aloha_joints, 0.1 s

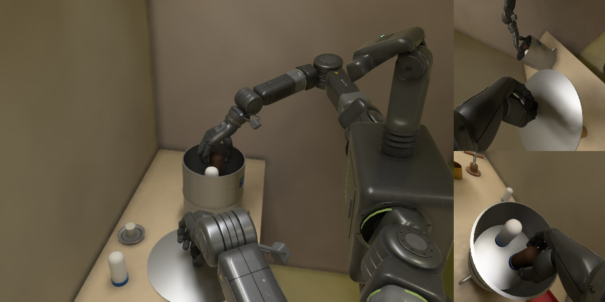R joints 128 70 -128 117 87 -41 14, 471 -268 210, 0 1 -100, 84 55 0, 51, tips 15 14 125, 21 79 126, 4 80 126, -12 80 121, -27 82 109. L joints 105 79 -82 132 104 -55 -30, 392 204 308, 34 -1 -94, -20 98 -9, 18, tips 14 -32 124, 21 -64 125, 4 -66 125, -12 -60 122, -28 -63 110. Torso joints 209. Base. Camera 255 658 854, 17 -83 -54, -97 -22 4
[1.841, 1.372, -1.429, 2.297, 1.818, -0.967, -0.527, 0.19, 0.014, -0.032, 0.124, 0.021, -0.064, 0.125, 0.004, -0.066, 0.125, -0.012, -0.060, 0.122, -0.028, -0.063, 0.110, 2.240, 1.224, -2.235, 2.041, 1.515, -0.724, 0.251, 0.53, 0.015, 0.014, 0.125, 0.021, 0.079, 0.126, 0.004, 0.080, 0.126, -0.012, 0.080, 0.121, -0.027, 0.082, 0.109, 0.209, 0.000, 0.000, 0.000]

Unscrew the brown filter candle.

[1.841, 1.372, -1.429, 2.297, 1.818, -0.967, -0.527, 0.04, 0.015, -0.043, 0.121, 0.021, -0.054, 0.123, 0.004, -0.063, 0.124, -0.012, -0.060, 0.122, -0.028, -0.063, 0.110, 2.143, 1.235, -2.116, 2.089, 1.311, -0.812, 0.553, 0.54, 0.015, 0.013, 0.125, 0.021, 0.080, 0.126, 0.004, 0.080, 0.126, -0.012, 0.079, 0.121, -0.027, 0.082, 0.109, 0.210, 0.000, 0.000, 0.000]
